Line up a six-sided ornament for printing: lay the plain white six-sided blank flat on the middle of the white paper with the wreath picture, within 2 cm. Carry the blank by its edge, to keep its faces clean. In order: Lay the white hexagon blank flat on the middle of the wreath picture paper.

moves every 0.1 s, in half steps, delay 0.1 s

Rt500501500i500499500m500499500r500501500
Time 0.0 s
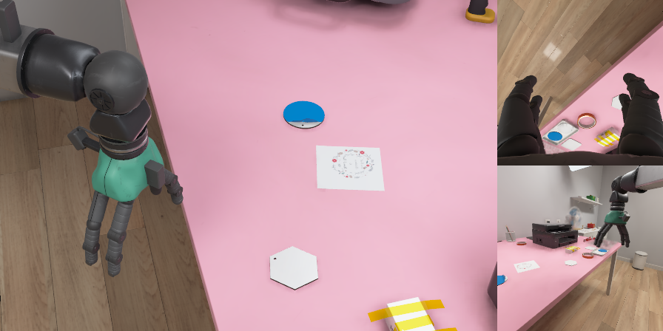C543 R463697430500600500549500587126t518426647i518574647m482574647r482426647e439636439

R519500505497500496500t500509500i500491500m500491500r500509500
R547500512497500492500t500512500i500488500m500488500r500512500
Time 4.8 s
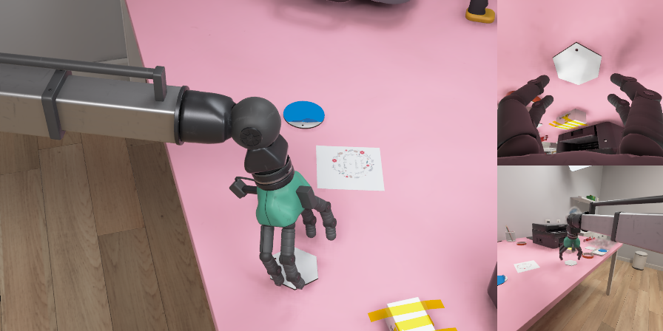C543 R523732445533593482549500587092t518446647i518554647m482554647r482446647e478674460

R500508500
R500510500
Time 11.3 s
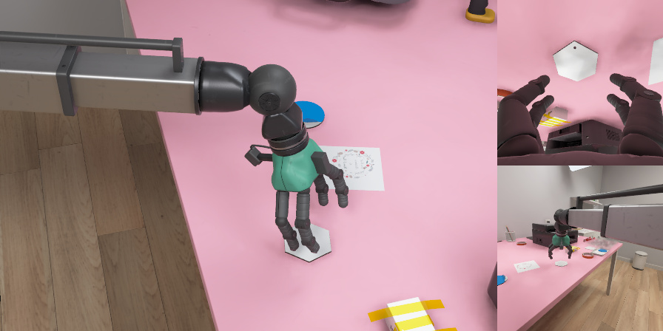C543 R528728459533593482548500588091t518446647i518554647m482554647r482446647e483671471

hold
hold
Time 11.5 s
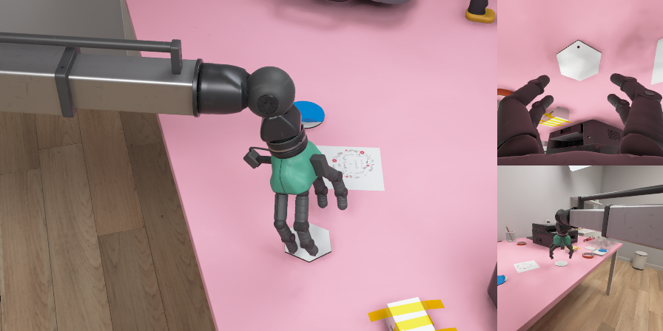C543 R528728459533593482548500588092t518446647i518554646m482554646r482446646e483671471

hold
R500510500e500510502
R500526500e500526502
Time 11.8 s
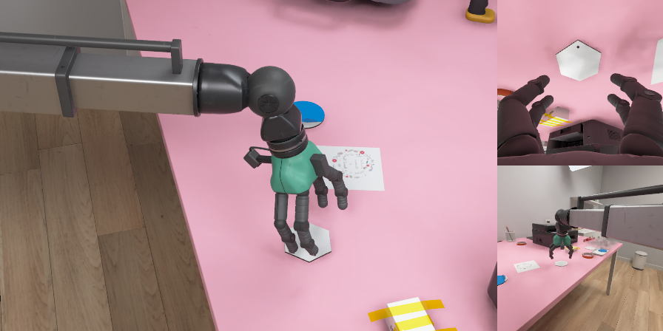C543 R528728459533593482548500588092t518446647i518554646m482554646r482446646e483671472

R500536500e500536502
R500534500e500534502
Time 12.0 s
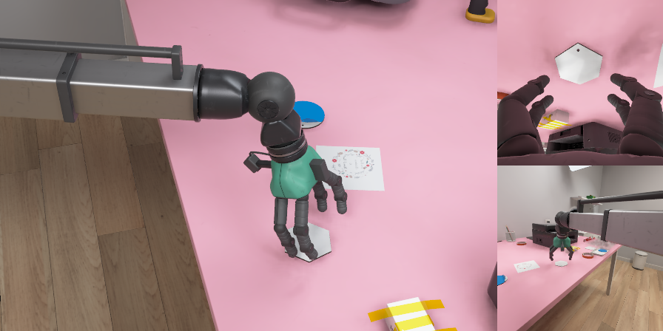C543 R528732459533593482548500588092t518446647i518554646m482554646r482446646e483675472

R500522500e500522500
hold
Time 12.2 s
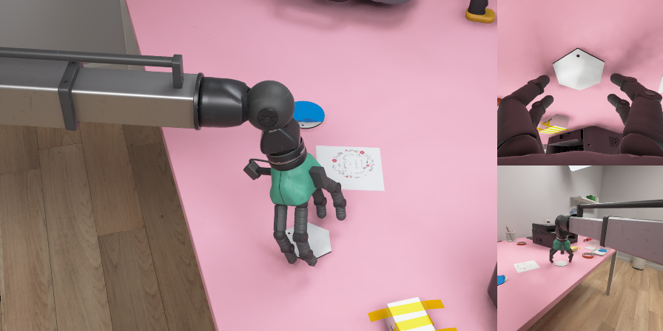C543 R528735459533593482548500588092t518446647i518554646m482554646r482446646e483678472

hold
hold
hold
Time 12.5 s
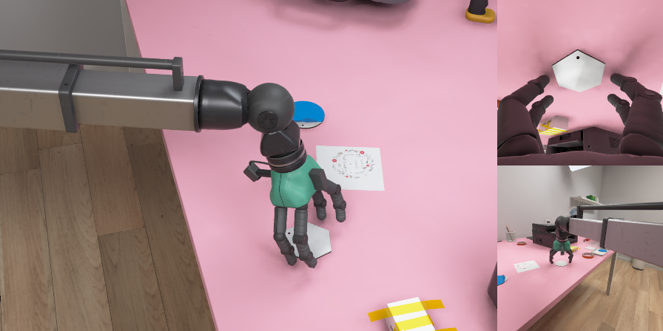C543 R528735459533593482548500588092t518446647i518554646m482554646r482446646e483678472

Rt500506500i500495500m500495500r500505500
Rt500514500i500488500m500488500r500512500
Ri500488500m500488500r500512500
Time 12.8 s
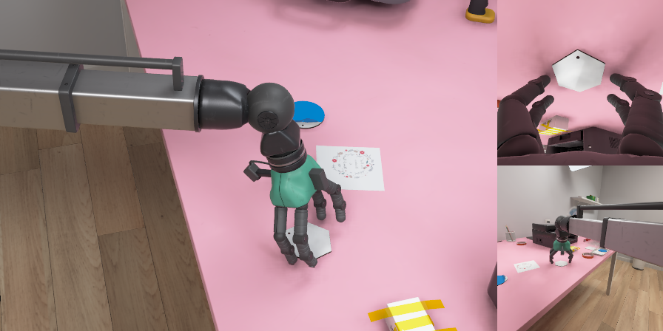C543 R528735459533593482548500588081t518452647i518549646m482549646r482451646e483678472

Rt500507500i500488500m500488500r500512500
Rt500503500i500488500m500488500r500512500
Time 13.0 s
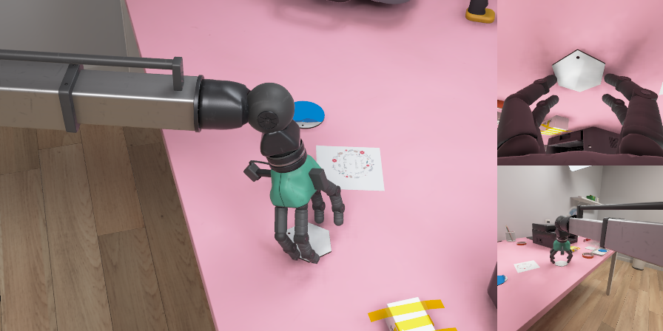C543 R528735459533593482548500588067t518459647i518542646m482542646r482458646e483678472

Rt500502500i500489500m500489500r500511500
Rt500507500i500495500m500495500r500505500
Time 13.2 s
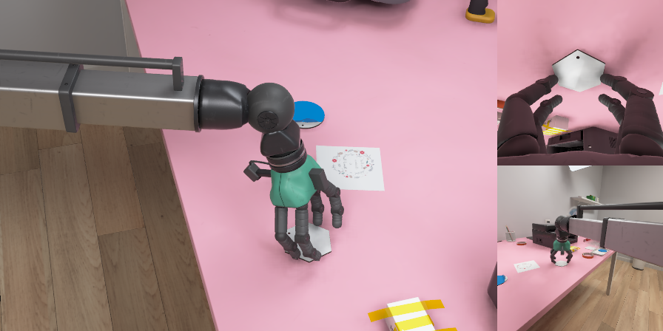C543 R528735459533593482548500588059t518460647i518535647m482535647r482465647e483678472

Rt500505500i500496500m500496500r500504500
Rt500500499i500499500m500499500r500501500
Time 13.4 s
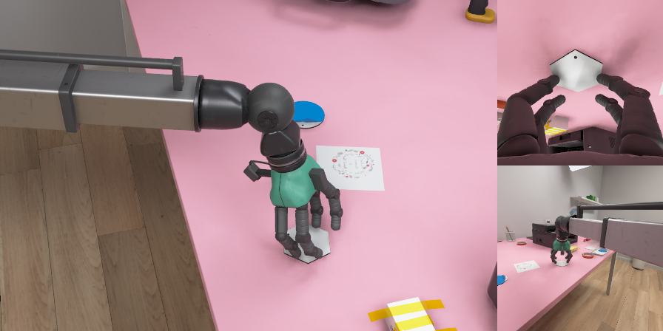C543 R528735459533593482548500588055t518463647i518534647m482533647r482467647e483678472

Rt500503499i500493499m500494499r500506499
Rt500507499i500488498m500490498r500510498
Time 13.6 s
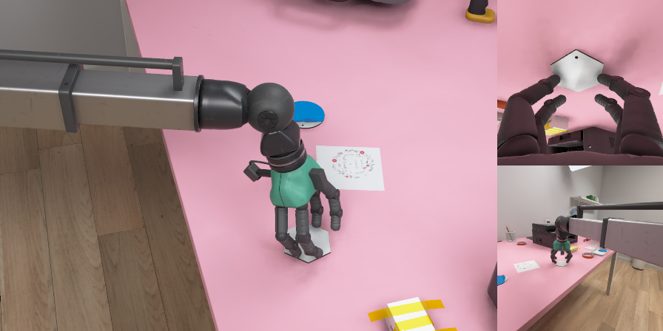C543 R528735459533593482548500588055t518462646i518533647m482531646r482469646e483678472

Rt500510499i500485497m500487497r500513497
hold
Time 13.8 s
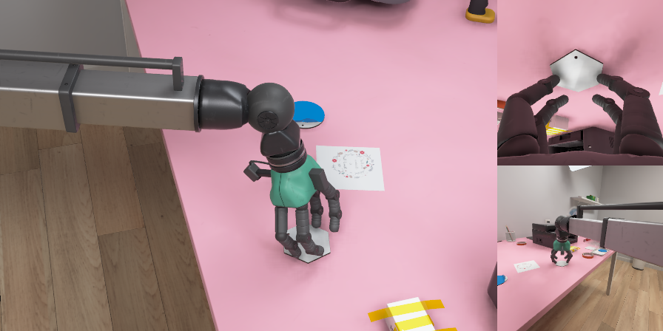C543 R528735459533593482548500588055t518462647i518533647m482522644r482478644e483678472

hold
hold
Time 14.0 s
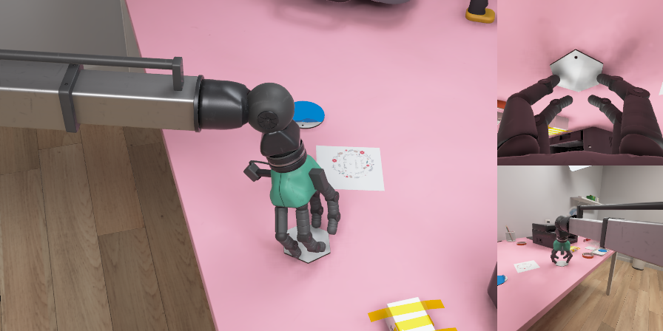C543 R528735459533593482548500588055t518462647i518533647m482519644r482481644e483678472

hold
R500490500e500490502
R500474500e500474502
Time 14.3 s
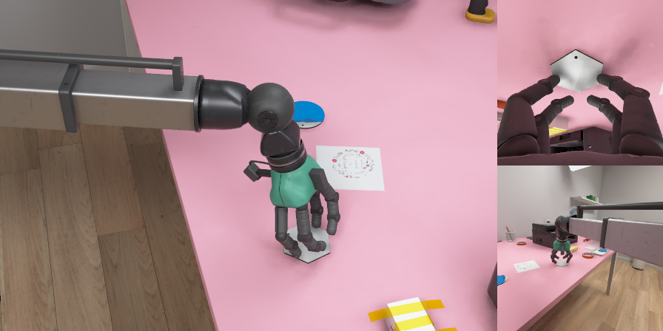C543 R528734459533593482548500588055t518462647i518533647m482518644r482482644e483677472

R500464500e500464502
R500466500e500466500
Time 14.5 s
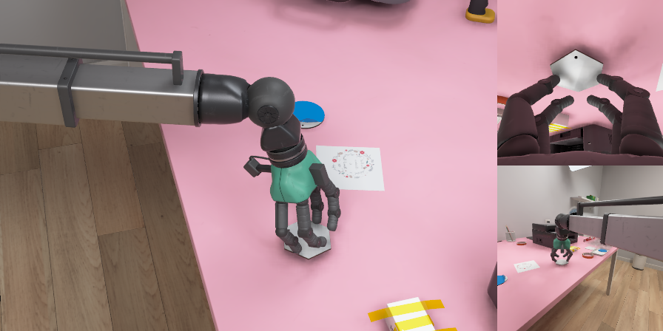C543 R528730459533593482548500588055t518462647i518533647m482518644r482482644e483673472

R500478500e500478500
hold
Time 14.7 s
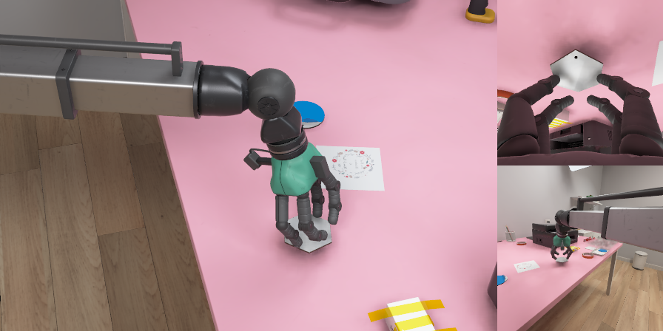C543 R528727459533593482548500588055t518462647i518533647m482518644r482482644e483671472

hold
hold
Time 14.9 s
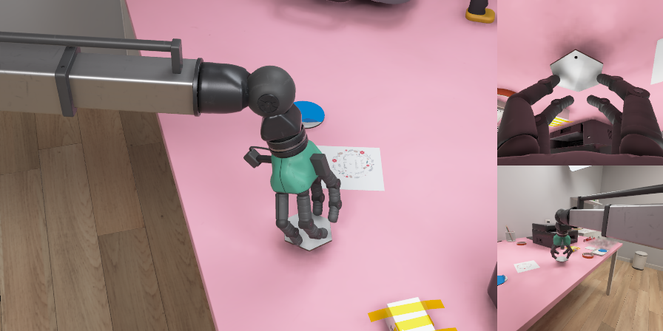C543 R528728459533593482548500588055t518462647i518533647m482518644r482482644e483671472

hold
R513500528
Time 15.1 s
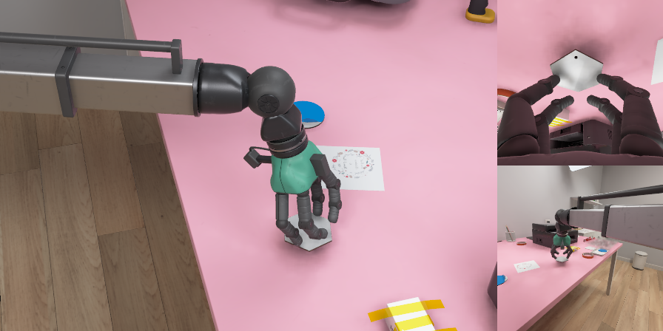C543 R528728459533593482548500588055t518462647i518533647m482518644r482482644e483671472

R528500556
R538500579
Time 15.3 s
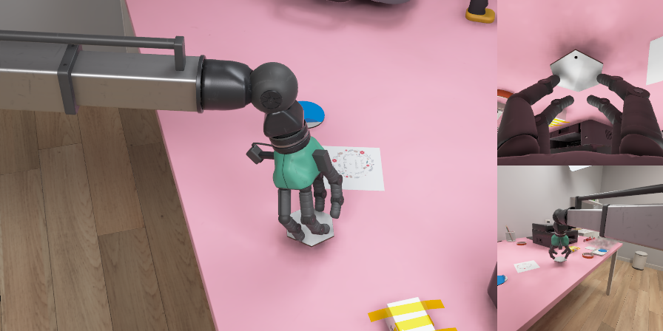C543 R532728467533593482548500588055t518462647i518533647m482518643r482482644e486671477

R544500590
R547500596
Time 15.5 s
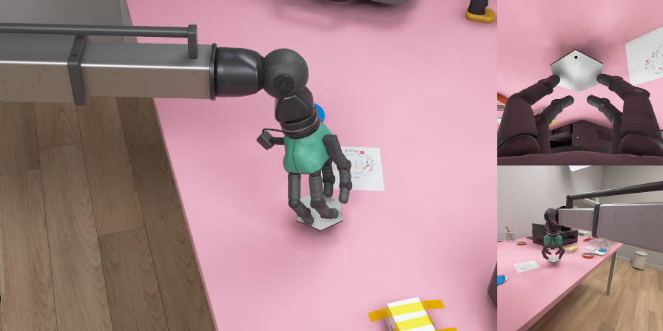C543 R537728477533593482548500588055t518462647i518533647m482518643r482482644e491671486

R547500596
R545500596
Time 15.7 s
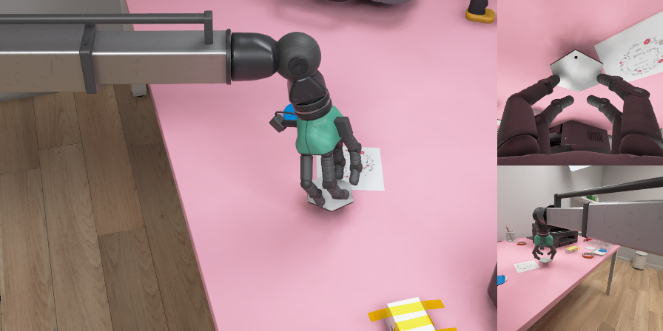C543 R542728488533593482548500588055t518462647i518533647m482518643r482482644e496671495

R542500594
R535500577
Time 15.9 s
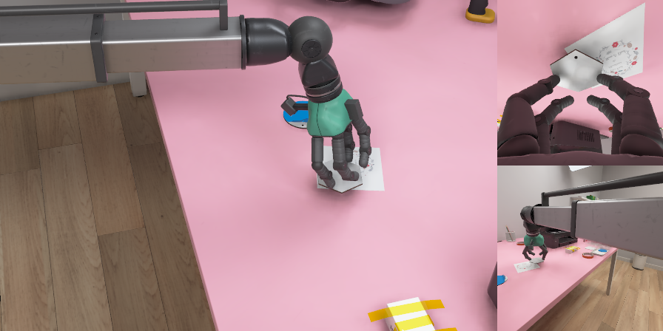C543 R547728498533593482548500588055t518462647i518533647m482518643r482482643e501671504

R525500553
R513500526
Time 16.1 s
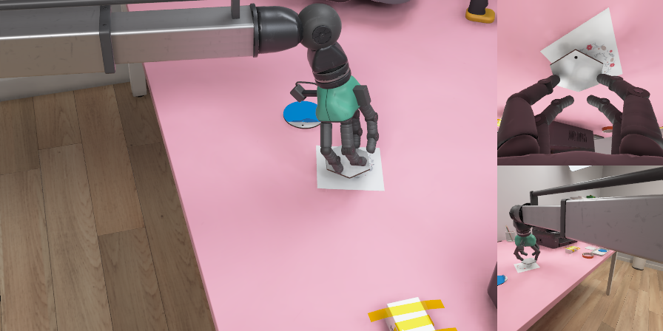C543 R549728503533593482548500588055t518462647i518533647m482518643r482482643e504671510

R505500507
hold
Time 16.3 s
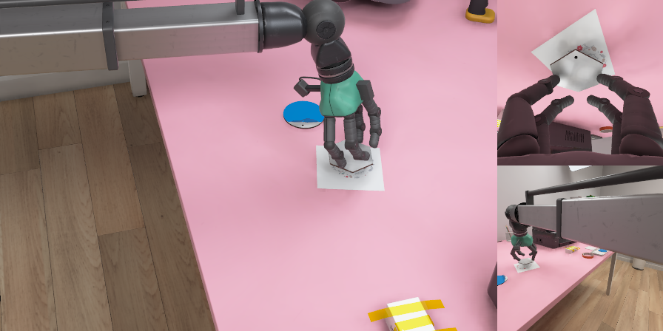C543 R549728503533593482548500588055t518462647i518533647m482518643r482482643e505671511

R500500500
hold
R500510500e498510500
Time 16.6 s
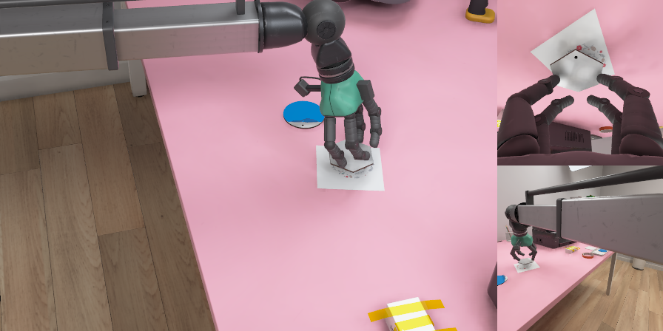C543 R549728503533593482548500588055t518462647i518533647m482518643r482482643e505671511

R500524500e498526500
R500536500e498536500
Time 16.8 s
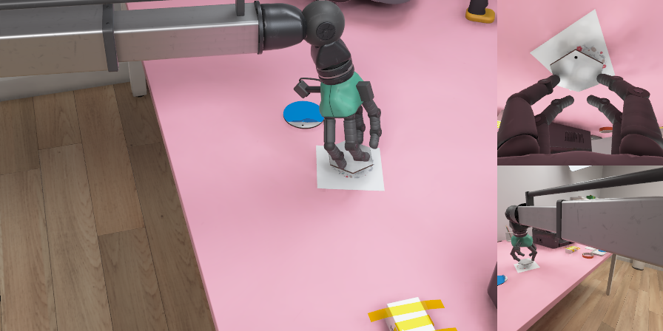C543 R549730503533593482548500588055t518462647i518533647m482518643r482482643e505673511

R500534500e498534500
R500520500e500522500
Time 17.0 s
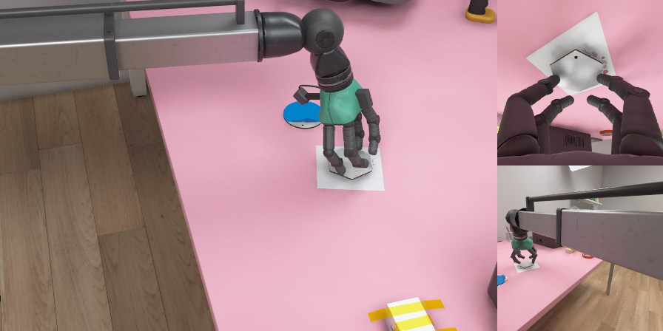C543 R549735503533593482548500588055t518462647i518533647m482518643r482482643e505677511

hold
hold
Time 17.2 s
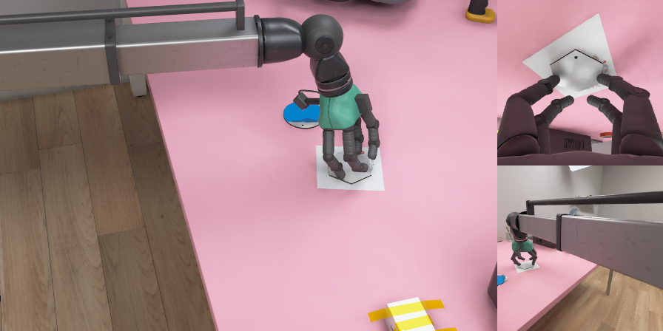C543 R549735503533593482548500588055t518462647i518533647m482518643r482482643e505678511

hold
hold
Rm500501501r500499501
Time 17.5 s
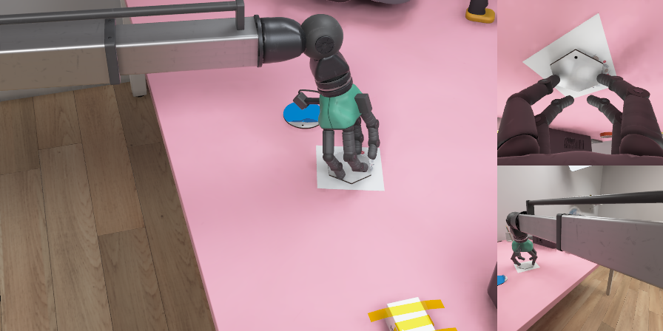C543 R549735503533593482548500588055t518462647i518533647m482519644r482481644e505678511

Rt500505499i500493498m500508502r500492502
Rt500496500i500506500m500521503r500479503
Rt500491500i500514500m500527502r500473502
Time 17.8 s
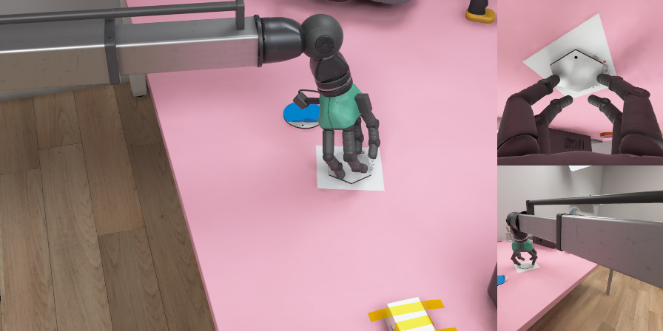C543 R549735503533593482548500588058t518461647i518535647m482531646r482469646e505678511

Rt500489500i500515500
Rt500493500i500510500m500512500r500488500
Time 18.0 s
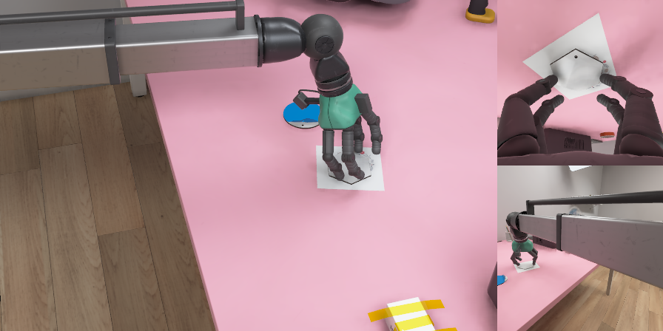C543 R549735503533593482548500588077t518453647i518546647m482545647r482455647e505678511

Rt500498500
hold
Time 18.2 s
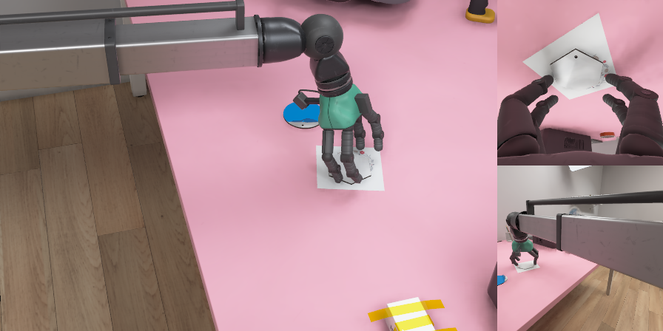C543 R549735503533593482548500588079t518452647i518547647m482547647r482453647e505678511

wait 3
R500490500e500492500
R500476500e500476500
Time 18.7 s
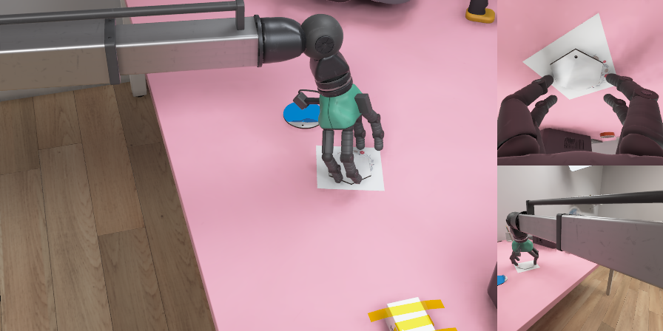C543 R549733503533593482548500588079t518452647i518547647m482547647r482453647e505677511

R500460500e498464500
R500448500e494458503
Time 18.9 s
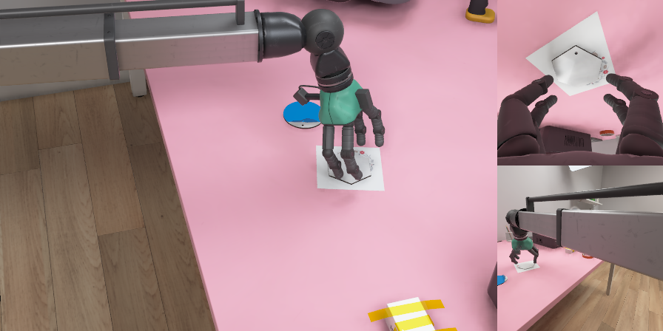C543 R550729503533593482548500588079t518452647i518547647m482547647r482453647e504673511

R500442500e492456503
R500444500e494456503
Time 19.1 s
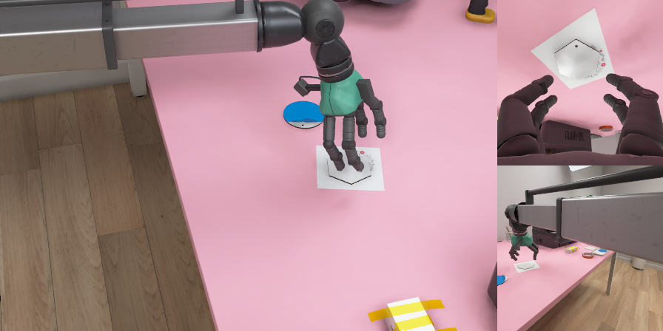C543 R550723503534592481548500588079t518452647i518547647m482547647r482453647e504668511

R500446500e496456501
R500446500e498456500
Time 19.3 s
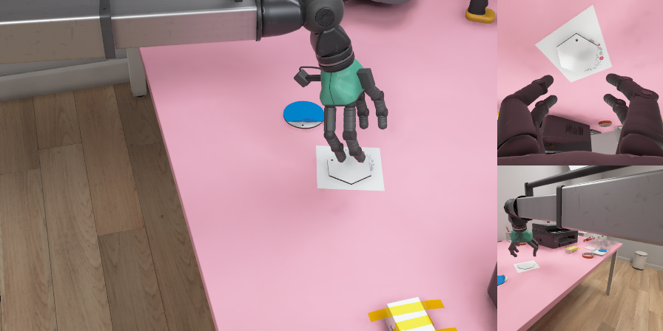C543 R550718503534592481548500588079t518452647i518547647m482547647r482453647e504663511

R500448500e498456500
R500452500e502456500
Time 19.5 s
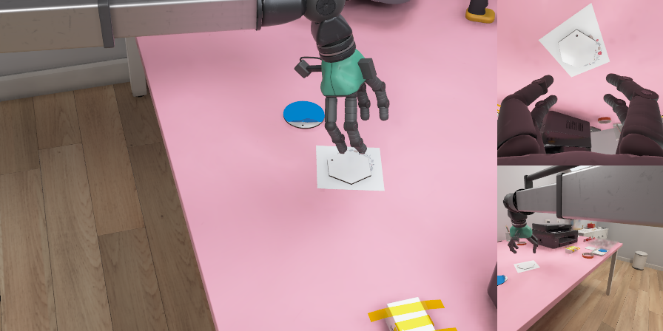C543 R550714503534592481548500588079t518452647i518547647m482547647r482453647e504658511

R500464500e506462497
R500482500e504480497
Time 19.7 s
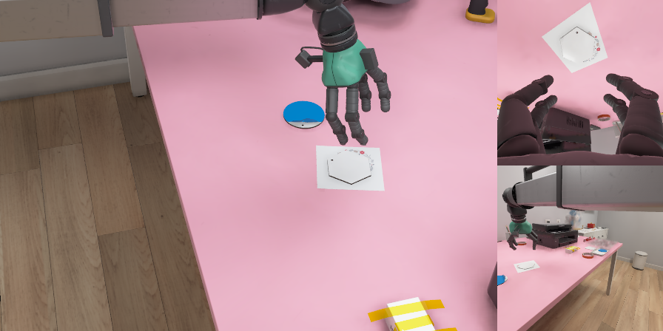C543 R549710503533593482548500588079t518452647i518547647m482547647r482453647e504653511

hold
hold
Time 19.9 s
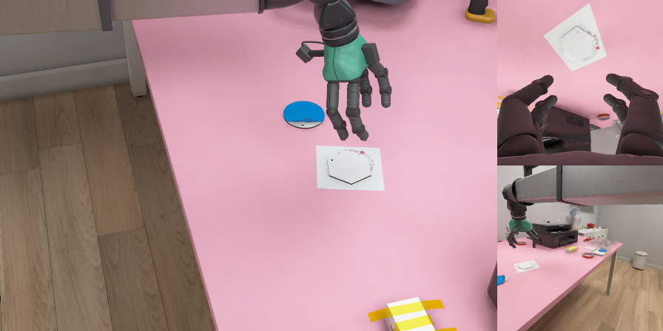C543 R549710503533593482548500588079t518452647i518547647m482547647r482453647e505653511

hold
hold
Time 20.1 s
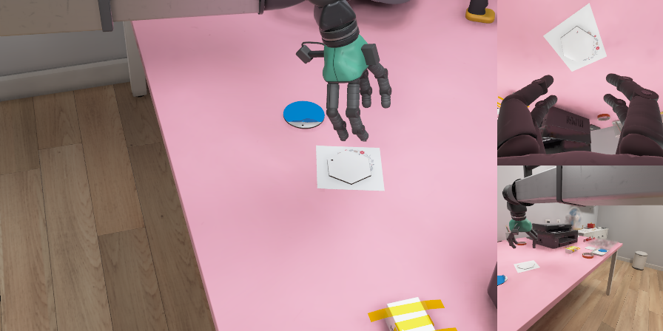C543 R549710503533593482548500588079t518452647i518547647m482547647r482453647e505653511

hold
hold
